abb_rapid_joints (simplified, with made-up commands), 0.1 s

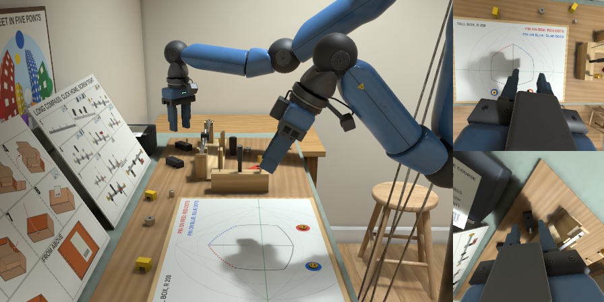R joints 10 47 50 0 -97 32, 680 -326 86, 0 0 -100, -68 -73 0, 40. L joints 10 -4 142 9 -110 -12, 433 243 178, 47 -6 -88, -14 -99 0, 40. Torso joints 725. Base. Camera 487 1067 475, 3 -95 -32, -100 -3 -1
T_ROB_R: MoveAbsJ [10.4,46.9,50.1,-0.1,-96.9,32.4], v10, fine, tool0;
T_ROB_R: g_MoveTo 39.7;
T_ROB_L: MoveAbsJ [9.7,-4.2,141.9,8.8,-110.1,-12.4], v10, fine, tool0;
T_ROB_L: g_MoveTo 39.9;
Set_torso [724.5];
Set_base [0.0,0.0,0.0];

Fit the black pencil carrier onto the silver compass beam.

T_ROB_R: MoveAbsJ [10.5,46.2,48.9,0.1,-94.6,32.3], v80, fine, tool0;
T_ROB_L: MoveAbsJ [9.7,-4.3,141.9,8.8,-110.0,-12.4], v10, fine, tool0;
Set_base [0.3,0.0,0.0];
